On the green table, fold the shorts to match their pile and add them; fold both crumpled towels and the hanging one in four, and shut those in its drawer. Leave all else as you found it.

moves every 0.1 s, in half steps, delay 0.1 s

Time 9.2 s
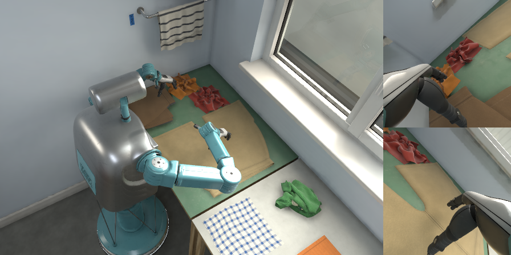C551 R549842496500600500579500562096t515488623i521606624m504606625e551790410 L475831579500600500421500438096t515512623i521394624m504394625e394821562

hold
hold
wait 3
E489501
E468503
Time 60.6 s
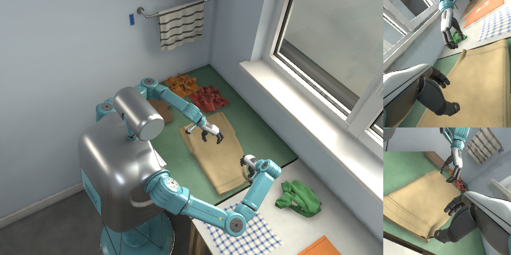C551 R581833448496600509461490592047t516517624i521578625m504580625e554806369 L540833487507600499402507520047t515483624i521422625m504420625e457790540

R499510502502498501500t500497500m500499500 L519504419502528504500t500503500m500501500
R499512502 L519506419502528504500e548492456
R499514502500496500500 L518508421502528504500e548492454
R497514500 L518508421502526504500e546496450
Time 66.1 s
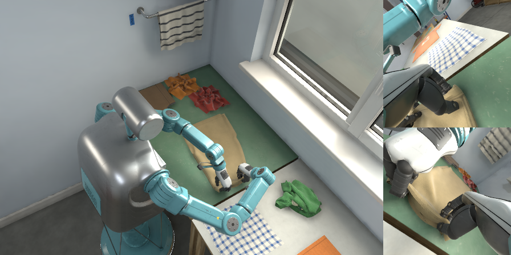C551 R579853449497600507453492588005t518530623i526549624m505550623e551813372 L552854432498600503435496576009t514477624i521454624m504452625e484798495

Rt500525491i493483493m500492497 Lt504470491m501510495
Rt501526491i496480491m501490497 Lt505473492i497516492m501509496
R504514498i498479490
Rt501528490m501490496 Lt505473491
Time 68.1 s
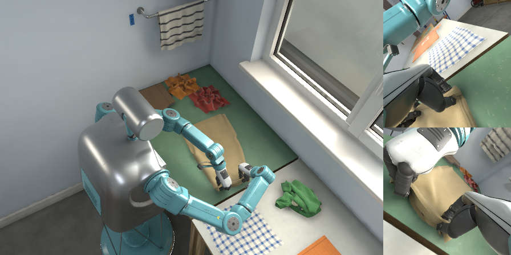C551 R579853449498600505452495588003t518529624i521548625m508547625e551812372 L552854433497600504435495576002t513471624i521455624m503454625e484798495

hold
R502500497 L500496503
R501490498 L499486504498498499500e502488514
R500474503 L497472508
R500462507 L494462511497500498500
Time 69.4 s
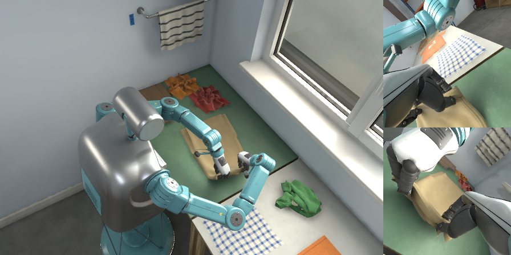C551 R576835456498600504454495588003t518529624i521547625m508547625e555807377 L548835441500600500434500575002t513471624i521455624m503454625e481788510

R487474523 L486474522499498502500e493468530
R491484516500502500500 L491484516
R496492509 L496492509500498500500
R499496504500500500500
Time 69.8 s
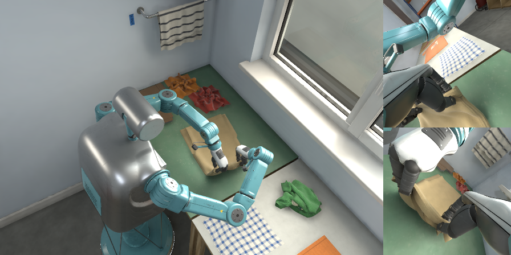C551 R573830461498600505455495589003t518529624i521547625m508547625e556806380 L546830445500600500433500574002t513471624i521455624m503454625e480784515

hold
hold
hold
R496492509 L494492508
R490482520 L489482517
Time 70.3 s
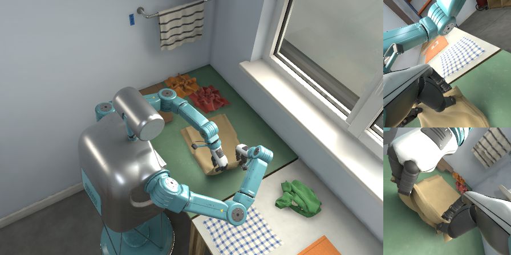C551 R573829461498600505454495589003t518529624i521547625m508547625e556806381 L546830446500600500433500574002t513471624i521455624m503454625e480784516

R483470532 L484472528498500499500
R477464540500502500500 L479466534
R472462547 L476462542497500498500
R471462551500502500500 L474462548497500498500
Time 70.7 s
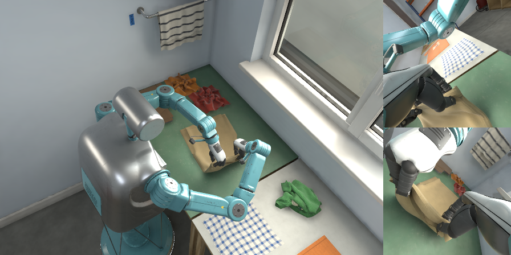C551 R569823468498600505455495589003t518529624i521547625m508547625e557804388 L542823452501600499433501574002t513471624i521455624m503454625e475781523

R469466554 L471466551497500498500
R468472556 L470470550497500498500
R468476556500502500500 L470476550497500498500e458490546
R466478557 L470478553497500498500
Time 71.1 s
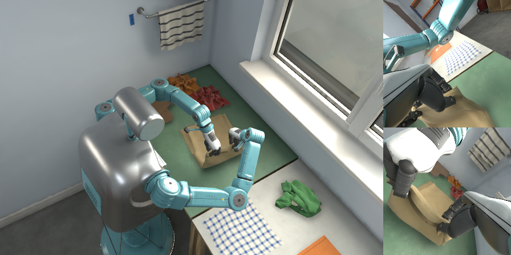C551 R562816479498600504456495590003t518529624i521547625m508547625e557801398 L536816462504600497433505574002t513471624i521455624m503454625e467779533

R465480559 L468480556495500496500
R466484562502502501500 L466484557494500498500
R466486562 L467488560492500497500
R464488561 L467488560494500495500
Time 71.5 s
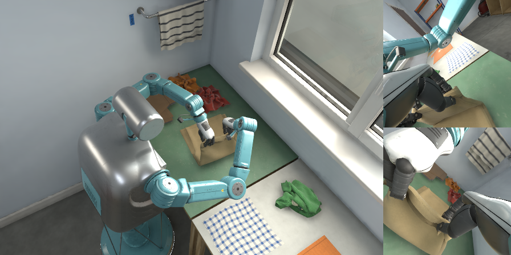C551 R555812492498600504457495590003t518529624i521547625m508547625e555798409 L529812474507600493433510574002t513471624i521455624m503454625e455781542

R464492561501502498500 L465492559494500495500
R466496562 L465498559494500495500
R466502562 L465504559494500495500e433512532
R464510561502502501500 L465510559494500495500e431514528
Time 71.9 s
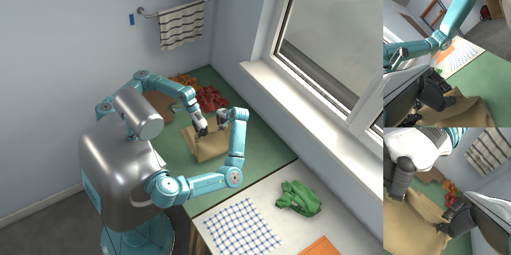C551 R547811505498600505458495591003t518529624i521547625m508547625e551795421 L522811486511599488434516573001t513471624i521454624m503454625e442784550

R464516561504502501500 L465518559492500494500e427520523
R464522561504502501500 L464524561492500494500
R465528559504502501500 L465528559492500494500
R468532556506502502500 L466532557492500494500m502509495
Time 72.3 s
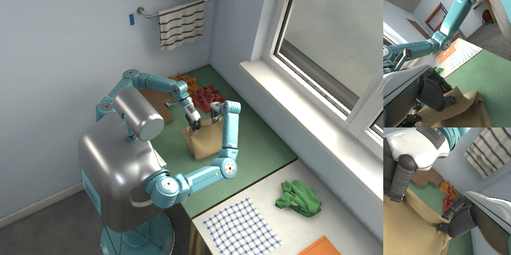C551 R539815518497600506459493591003t518529624i521547625m508547625e545796430 L514815498516597483434523572001t513471624i521454624m503454625e426788553

R470532553 L469534554492500494500
R471532551506500502500e474502531 L470534553492500494500
R471536548506502502500e479496524 L470536550495500494500
R472540547506502502500e484492521 L472540547495500494500
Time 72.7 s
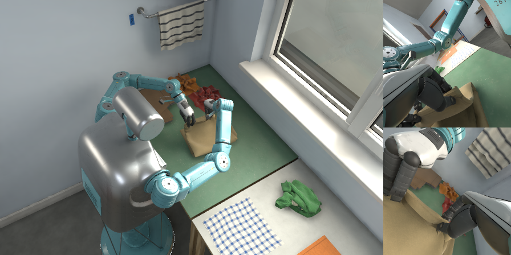C551 R532822529496599510460489591003t518529624i521547625m508547625e539796436 L507822510521595477436531570001t513471624i521454624m503454625e414793553

R473542545508502503500e483492519 L474544543494500495500
R476548542509502504500e484498518 L474550543492500494500
R477552540510500503500e479500521 L476554545492500494500
R478556539510500503500e473504522 L477558540494500495500
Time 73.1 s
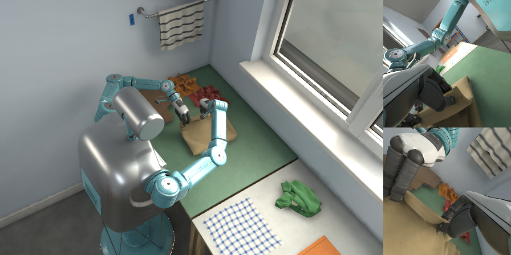C551 R527832538493599515461484591003t518529624i521547625m508547625e535795440 L502832519525593472438537569001t513471624i521454624m503454625e405797552

R479556537510502503500e469506524 L479556537495500496500
R481554531509502504500e467508523 L481554531496500495500
R487544523508502503500e473506519 L486546525496500495500
R492532517506500502500e476506515 L489534517
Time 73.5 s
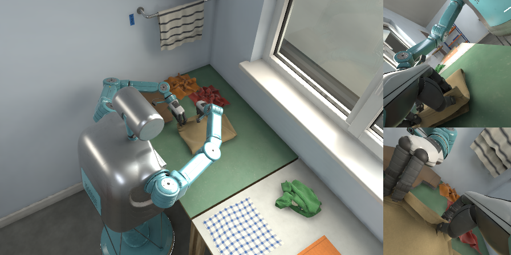C551 R522843546491597521462477590003t518529624i521547625m508547625e528796445 L498844526529591469439542567001t513470624i521454624m503454625e402802550

R496518509504500501500e486504509 L496518509
L499506502
hold
hold
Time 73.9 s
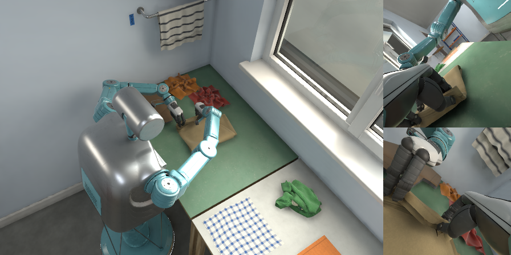C551 R521847548491597523463475589003t518529624i521547625m508547625e526797446 L497847528529590468439543567001t513470624i521454624m503454625e402802549

hold
hold
Rt500529490i497482491m497491495 L500500500498500499500t505474491i498516492m502508495
Rt499518495i499497498m497501498 Lt504484496i500502499m501497499
Rt498500499i500515501m498516501 L500502500t502501500i500483502m500480502
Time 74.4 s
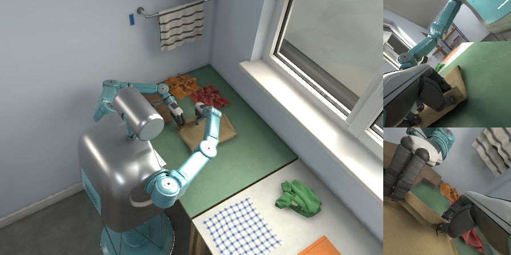C551 R522847548491597523463475589003t517529624i521548625m507547625e526797446 L497847528530590468440544567001t513470624i521454624m503454625e402803549

Rt498490500i500525500m499521500 Lt502510501i500477501m500473502
Rt498486500i500523499m499524500 Lt502514501i499474499m501477500
Rm499514499 Li500483499m501488498
Rt500496500i500505500m499506500 Lt500504500i500493500
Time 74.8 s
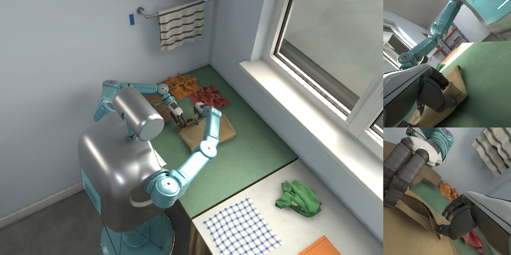C551 R521847548491597523463475589036t515521624i521572625m505572625e526797446 L497847528530590468440544567036t515479624i521429625m504427626e402803549

hold
Lt500499500
Ri500499500 Lm500501500
R500502500e502492501
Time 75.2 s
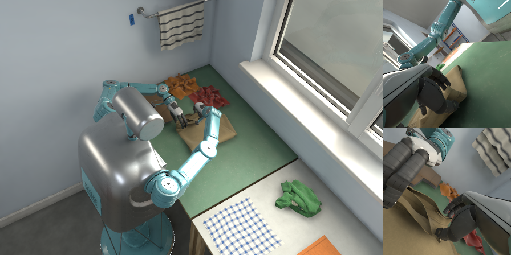C551 R521847548491597523463475589040t515519624i521575625m504574625e526797446 L497847528530590468440544567040t515481624i521426625m504425625e402803549

Re503490502 L500502500
hold
hold
R499500502 L499500502502500501500
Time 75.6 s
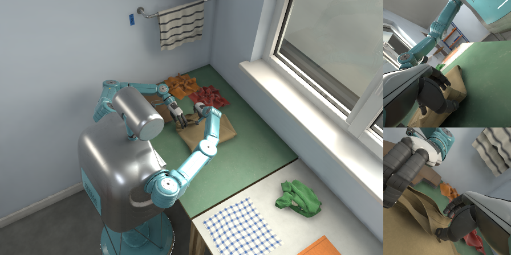C551 R522847548491597523463475589040t515519624i521574625m504574625e527795446 L497847528530590468440544567039t515481624i521426625m504426625e402803549

R496498505503502502500 L497498508503500502500
R494498511506504502500 L493498512505500506500
R493500515510504503500 L489500517510500510500
R487500520514504505500 L489500522513500510500
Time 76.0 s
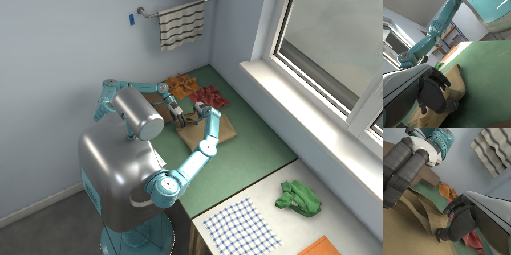C551 R520847550490596528465470589040t515519624i521574625m504574625e526796447 L495847530526592472438538568039t515481624i521426625m504426625e402801550

R486500522515506507500 L488498526514500511500
R483502525518508506500e492512501 L485500529516500515500
R481500528521506506500e486512505 L483500529519500517500
R480498530522506507500e476516509 L484498531519500517500
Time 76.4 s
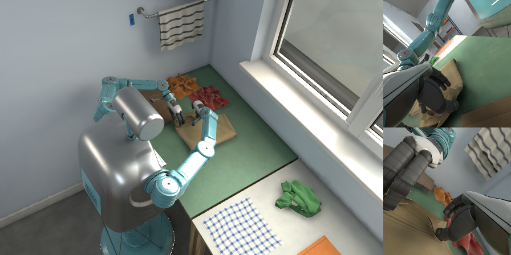C551 R517846555487591540470458586040t515519624i521574625m504574625e523799447 L492847536516597483435523572039t515480624i521426625m504426625e402797551

R481498528521506506500e473516509 L484498528518500516500
R486496522515506504500e480510507 L486500525515500514500
R494492511e494502501 L491498516t499504500
R498484503e510496497 L496490509t499505501
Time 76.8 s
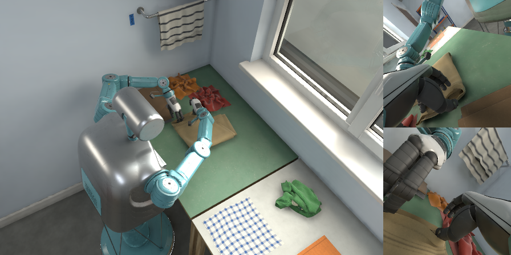C551 R514845560485586550475448582040t515519624i521574625m504574625e519801449 L489847541507599492433510574037t516478624i521426625m504426625e402795552

R498476499502500501500e522490491 L496478505
R498472499e527484491 L498470503
R498466499e529480492 L499462502t500501500
R497466498e526478492 L500462500t500499500
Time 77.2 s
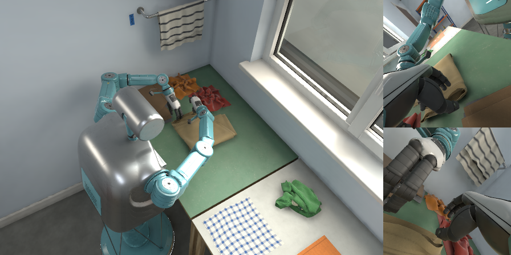C551 R513839560485585550475448582040t515519624i521574625m504574625e524798447 L488841542507599493433510574041t515482625i521426625m504426625e402792553

R497470498 L500468500
R497478498 L500478500t500498500
L500488500
hold
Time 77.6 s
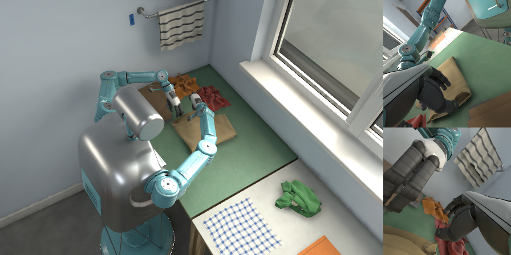C551 R513835560485585550476448582040t515519624i521574625m504574625e527795446 L488836542507599492433510574040t515481625i521426625m504426625e401791553

hold
hold
B499497506
B497491519
L500500500 B494483535
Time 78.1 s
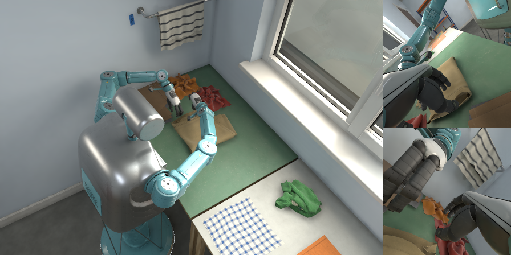C551 R511835560484585550474448581040t515519624i521574625m504574625e527795447 L487836542507599492432510573039t515481625i521426625m504426625e399791551

B492476549
B490470559
B490467565
B490467567
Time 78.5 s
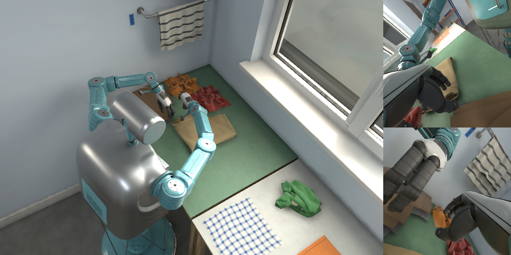C551 R492835559476585547462448576040t515519624i521574625m504574625e526795451 L471836538508599494421510561039t515481625i521426625m504426625e381791530

B490469564
B491472556
B493478544
B495485530
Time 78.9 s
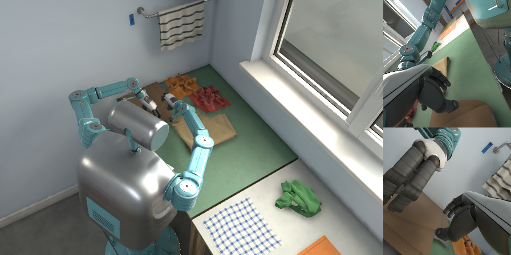C551 R470835555468585542448448568040t515519624i521574625m504574625e524795454 L453836530509599496411510545039t515481625i521426625m504426625e368791508

B498494514
hold
hold
hold
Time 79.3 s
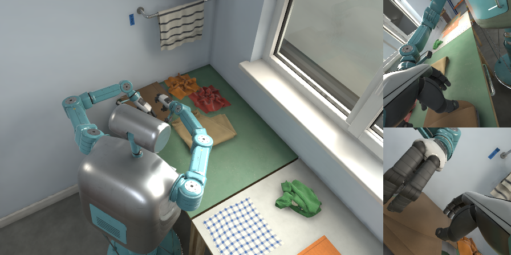C551 R466835554466585540446448566040t515519624i521574625m504574625e524795455 L450836528509599496410510542039t515481625i521426625m504426625e366791505

hold
hold
R500500500
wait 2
R517498493499500498500t500495500i500505500m500505500 L505498497500496500500t500504499i500496500m500495500
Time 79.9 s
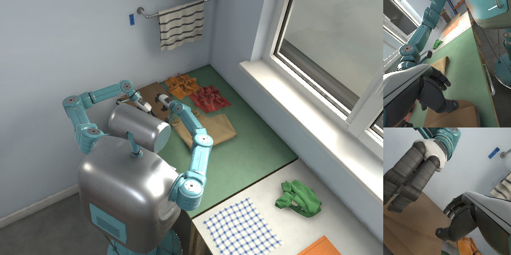C551 R466835554466585540446447566040t515519624i521574625m504574625e524795455 L450836528509599496410510542039t515481625i521426625m504426625e366791505

R535498485496502498500t500491500i500509500m500509500 L512496493500490500500t500509499i500491500m500491500
R556496477496502498500 L519494489500484500500t500508500i500492500
R568494470495502496500 L524494486500480500500
R579494464493502495500 L528494484500478500500
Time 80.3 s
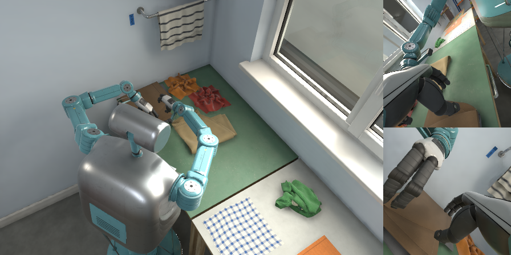C551 R475834550468586539446450567056t515512624i521582625m504582625e536791452 L453835527510599496407510534055t515488624i521418625m504418625e366790504

R582494462493502495500e576464472 L529492483500474500500
R580496463493502495500 L531494482500472500500
R580496466492502493500 L531494482500474500500
R578496467492502493500 L531496482500474500500
